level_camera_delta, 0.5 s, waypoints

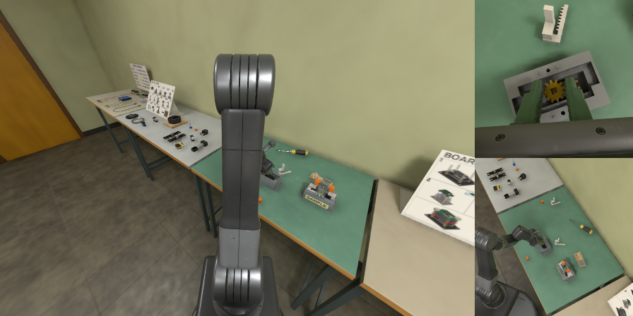R 157 539 598, 46 82 33, 58 0 -81, 26. Base. Camera 618, 0 61 79, 100 0 0

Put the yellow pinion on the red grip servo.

R502500501500500500474 B500500500
